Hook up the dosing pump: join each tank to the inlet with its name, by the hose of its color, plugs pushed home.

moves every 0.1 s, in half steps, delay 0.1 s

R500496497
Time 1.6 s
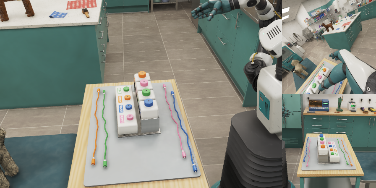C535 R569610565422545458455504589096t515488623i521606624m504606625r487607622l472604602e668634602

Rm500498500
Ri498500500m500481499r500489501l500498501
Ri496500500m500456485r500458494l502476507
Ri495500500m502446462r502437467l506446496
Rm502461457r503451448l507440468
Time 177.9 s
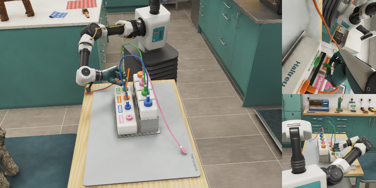C535 R478694557590531468534499594001t517536606i519558607m507545563r490542556l478542551e427650624

hold
hold
hold
hold
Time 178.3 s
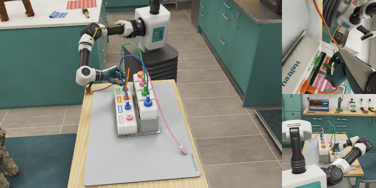C535 R478694557589531467534500594001t517536606i519558607m507545563r490542556l478542551e427650624

hold
R503494506
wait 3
R501498504505500506500
R503502503512500510500
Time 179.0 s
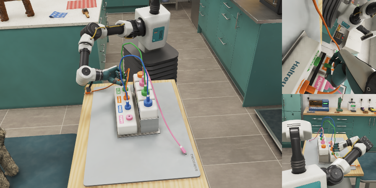C535 R478693557589531467534500594001t517536606i519558607m507545563r490542556l478542551e427650624

R506506503514500512500
R506506503511500509500
R503506503508500506500
R501506504
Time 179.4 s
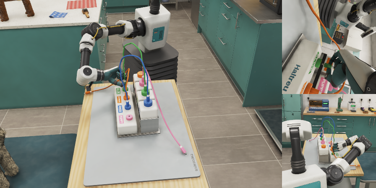C535 R479695557587540470534495594001t517536606i519558607m507545563r490542556l478542551e429649622

R501508504500500500500
R501508504
hold
hold
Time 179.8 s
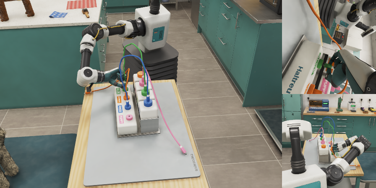C535 R479697558587541471534494594001t516536605i519558608m507545563r490542556l478542551e430650621

hold
hold
hold
R500504503
R499506501
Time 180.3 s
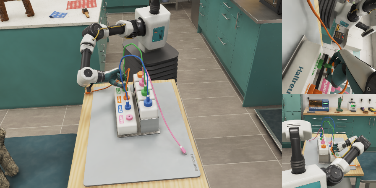C535 R479697558587541471534494594001t516536605i519558608m507545563r490542556l478542551e430650621

R499508501
R499510501
R497512500
R497514500
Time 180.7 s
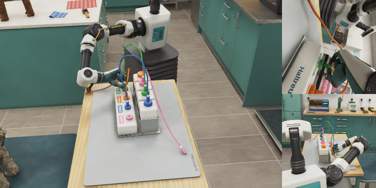C535 R478698557587541471534494594001t516536605i519558608m507545563r490542556l478542551e431650621

R497514500
R499516499
hold
hold
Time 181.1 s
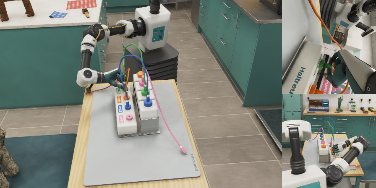C535 R478698557587541471534493594000t515536605i519558608m507545563r490542556l478542551e431651620

hold
R499514501500514500500
R499514501500528500500
R497512503500536500500
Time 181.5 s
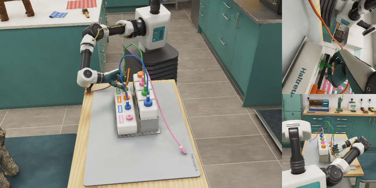C535 R478699557585541466540493591000t515537604i519558608m507545563r490542556l478542551e430651622

R498508504499536501500
R500510506499536501500
R501510504499532501500
R500510503500510500500t507524483i506475482r500501500
